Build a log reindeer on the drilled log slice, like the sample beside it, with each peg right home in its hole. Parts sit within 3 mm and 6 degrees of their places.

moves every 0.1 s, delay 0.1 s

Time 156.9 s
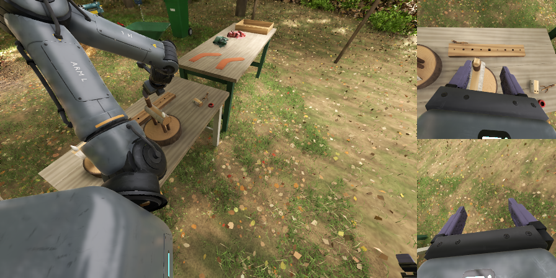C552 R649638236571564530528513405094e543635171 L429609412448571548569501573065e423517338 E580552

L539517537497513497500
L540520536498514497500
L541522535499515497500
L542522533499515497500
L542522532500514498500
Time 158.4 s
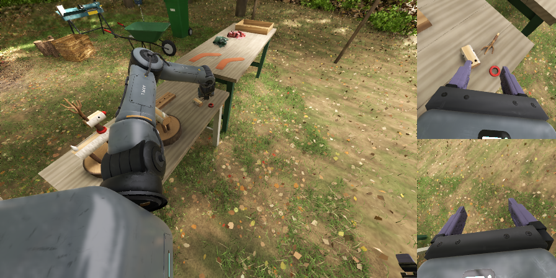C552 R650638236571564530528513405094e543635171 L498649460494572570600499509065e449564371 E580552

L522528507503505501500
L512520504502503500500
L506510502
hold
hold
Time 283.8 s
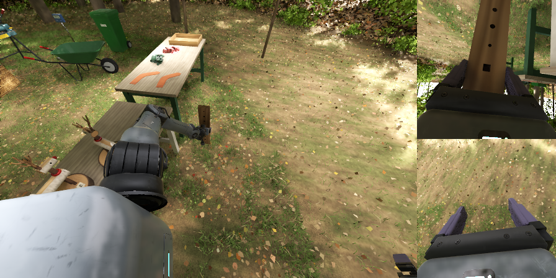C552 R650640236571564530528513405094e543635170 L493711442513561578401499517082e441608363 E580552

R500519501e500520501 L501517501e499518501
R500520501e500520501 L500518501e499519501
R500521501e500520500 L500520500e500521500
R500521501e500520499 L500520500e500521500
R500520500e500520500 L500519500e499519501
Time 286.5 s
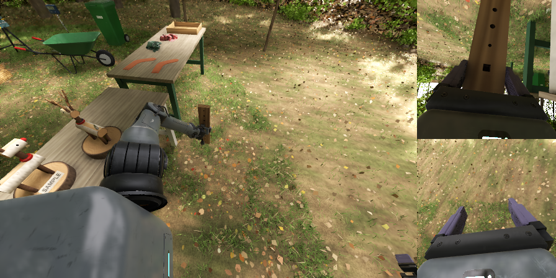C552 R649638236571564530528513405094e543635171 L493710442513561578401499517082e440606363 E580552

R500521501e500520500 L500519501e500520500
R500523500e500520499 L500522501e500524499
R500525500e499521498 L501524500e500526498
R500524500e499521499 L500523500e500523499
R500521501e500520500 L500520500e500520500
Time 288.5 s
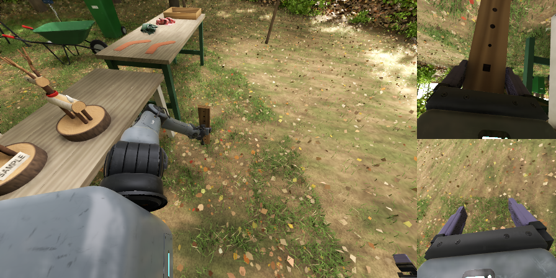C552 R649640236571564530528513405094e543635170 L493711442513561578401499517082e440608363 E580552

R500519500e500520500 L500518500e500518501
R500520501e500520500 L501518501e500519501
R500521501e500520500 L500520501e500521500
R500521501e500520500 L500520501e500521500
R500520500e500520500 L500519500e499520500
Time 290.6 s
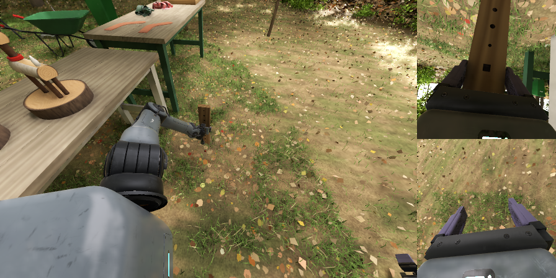C552 R649638236571564530528513405094e543635171 L493709442513561578401499517082e440606363 E580552

hold
L500501501
L500504502
L501509502
L500513502
L500515502500499499500
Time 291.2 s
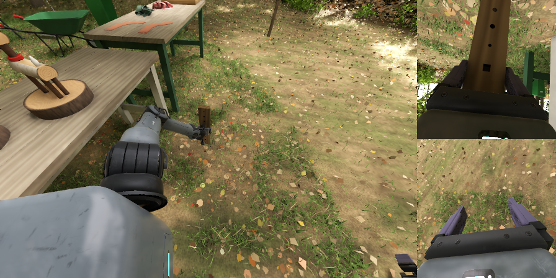C552 R649638236571564530528513405094e543635171 L493713443513561578401499517082e441611361 E580552

L500515503
L500515503
L501515503
L500514503
L501511503
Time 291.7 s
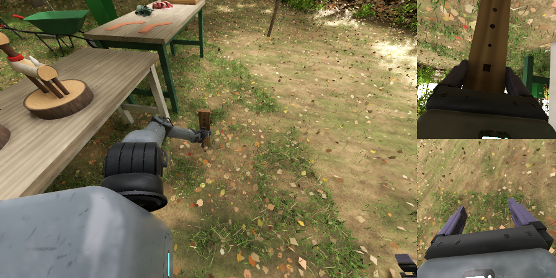C552 R649638236571564530528513405094e543635171 L493722444513561578401500516082e446621357 E580552

L500509502500500500500
L500507502
L500505502499500500500
L500504502
L500503501
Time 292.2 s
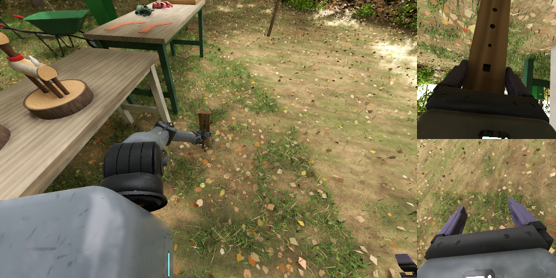C552 R649638236571564530528513405094e543635171 L493727445513562577401500516082e449625354 E580552

L500502501
L500502501
L500502501
L500502500
L501502500
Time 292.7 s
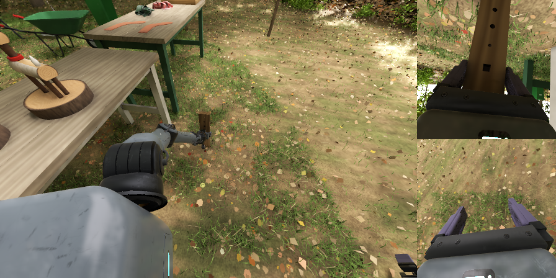C552 R649638236571564530528513405094e543635171 L493729445513562577401500516082e451627353 E580552

L500501501
hold
hold
hold
L499499500
L499498499500500501500
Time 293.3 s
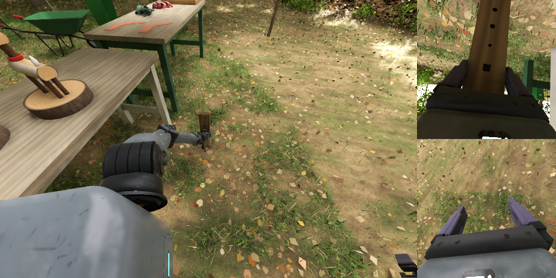C552 R649638236571564530528513405094e543635171 L493729445513562577401501516082e451627353 E580552

L499497497499500501500
L499496495
L499497493
L498498491500500500500
L498498490
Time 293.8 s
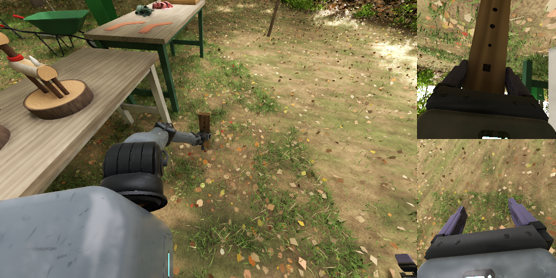C552 R649638236571564530529513405094e543635171 L492728441512563577401500516082e447625354 E580552

L498499490499500500500
L498500490e494494504
L499499490
L498498489
L498499487
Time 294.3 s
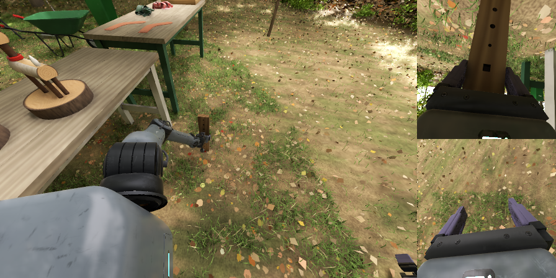C552 R649638236571564530528513405094e543635171 L491728435512564576401500516082e443622355 E580552

L497500484500500500500
L497499482
L497499482
L497499482499500500500
L497499481
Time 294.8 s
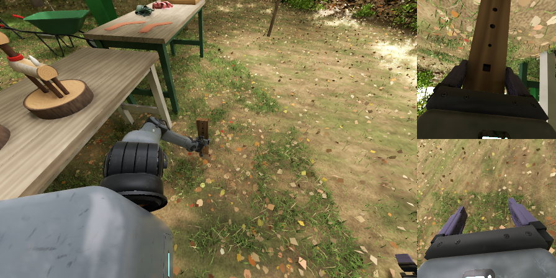C552 R649638236571564530529513405094e543635171 L490728424512565575401500516082e438619356 E580552

L497499481
L497499481e496495502
L497499481e497495502
L497499481e496496501
L496499481
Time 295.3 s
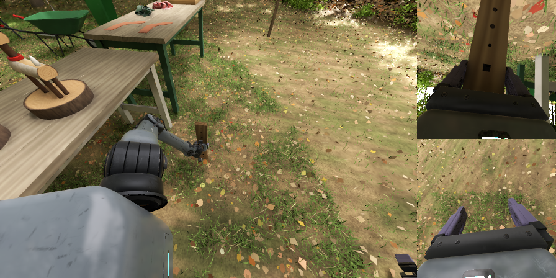C552 R649638236571564530528513405094e543635171 L488728413512565575401500516082e435617356 E580552

L496500481
L497500481
L497499481499500500500
L497499481
L497499485
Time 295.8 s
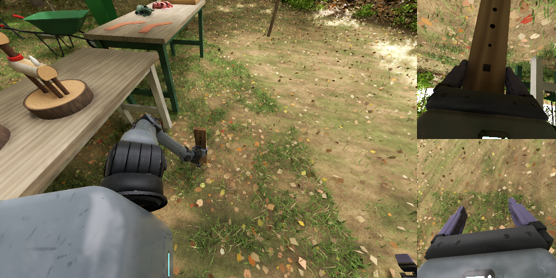C552 R649638236571564530528513405094e543635171 L486728403512566574401500516082e433616356 E580552

L497499487
L498499489
L499499492
L500499495
L500499497
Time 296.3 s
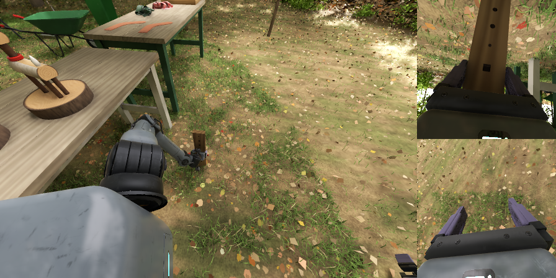C552 R649638236571564530528513405094e543635171 L485728397512566574401500516082e432616355 E580552

hold
hold
hold
hold
hold
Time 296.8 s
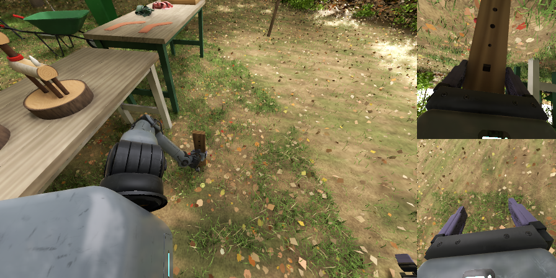C552 R649638236571564530528513405094e543635171 L485728396512566574401500516082e432616355 E580552

hold
hold
hold
hold
hold
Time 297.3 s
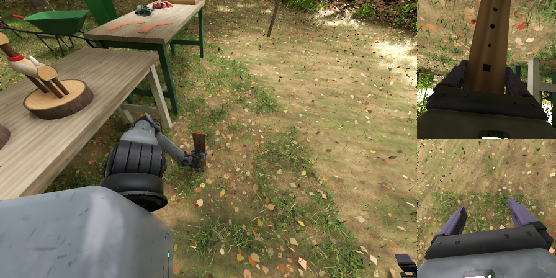C552 R649638236571564530528513405094e543635171 L485728396512566574401500516082e432616355 E580552

hold
hold
hold
L501494502
L503489504
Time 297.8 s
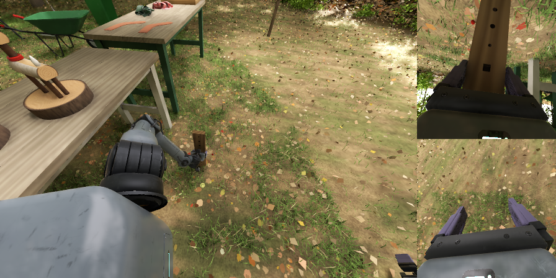C552 R649638236571564530528513405094e543635171 L485728397512566574401500516082e432615356 E580552

L505483509e503484510
L508479515
L513481523501500500500
L518486528
L521491533502500499500
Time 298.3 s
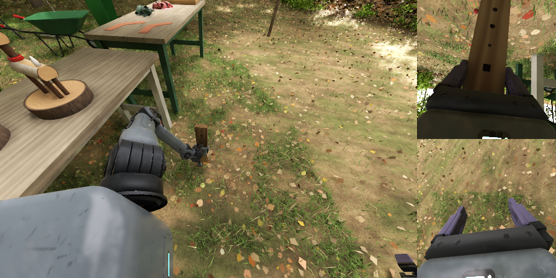C552 R649639236571564530528513405094e543635171 L491719406512566574401500516082e434609360 E580552

L523495536
L523497537502500500500
L523497538502500500500
L522498535
L520500531502500499500
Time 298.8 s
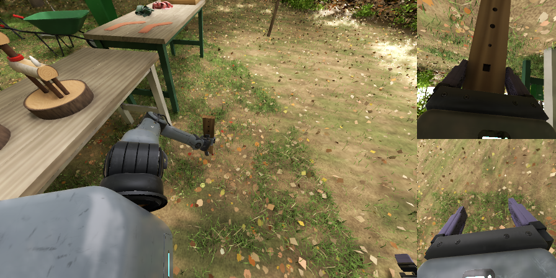C552 R649639236571564530528513405094e543635171 L503719426512564576401500516082e441617358 E580552

L515504524
L509509515
L504511508
R500500500 L501512504
L501511501
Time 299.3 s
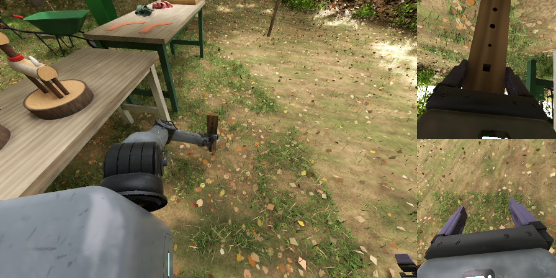C552 R649639236571564530528513405094e543635171 L508724434512563577401500516082e449625355 E580552

L501510499
L500507498e505503499
L499505497500500500500
L499503496
L499501495499500500500
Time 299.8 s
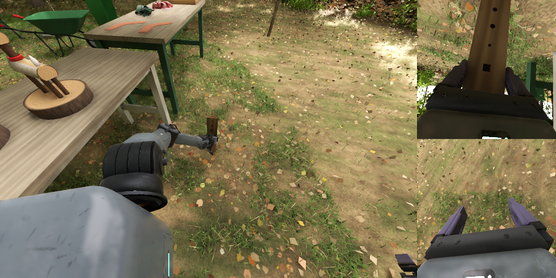C552 R650638236571564530528513405094e543635171 L508728433512563576401500516082e452627353 E580552

L499499494
L499498495
L498499496500500500500
L499499496
L499499497
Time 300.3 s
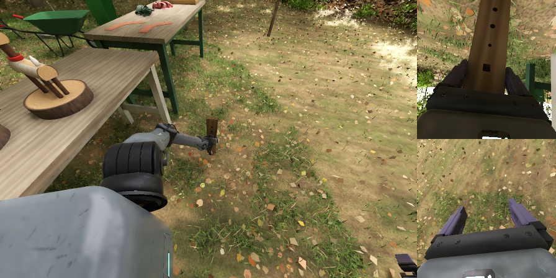C552 R649638236571564530529513405094e543635171 L507728430512565575401500516082e449626354 E580552

L499499497
L499499497
L499498496
L499498496
L499499497
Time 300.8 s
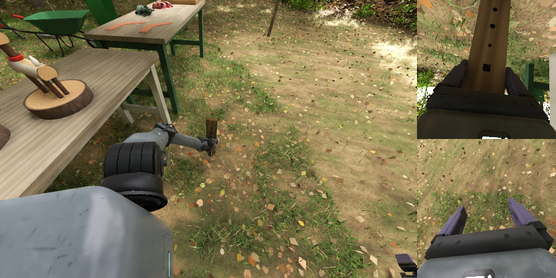C552 R649638236571564530528513405094e543635171 L506728427512564575401500516082e448626354 E580552

L499499497
L499499497
L499499496
L499498495
L498498494
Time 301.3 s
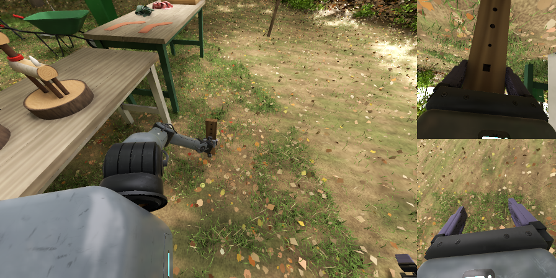C552 R650638236571564530528513405094e543635171 L506728425512564575401500516082e446625354 E580552

L497499494500500500500
L497499492
L497499492
L497499492
L497499492
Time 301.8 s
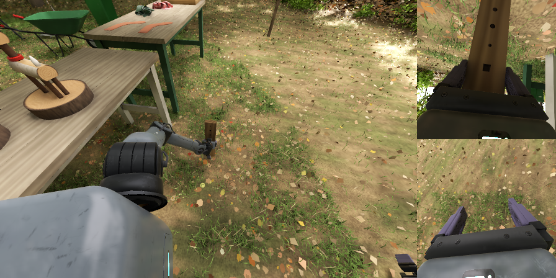C552 R649638236571564530528513405094e543635171 L504728420512565575401500516082e444624354 E580552

L498499493499500500500
L497499493
L497499493
L497499492
L497499492
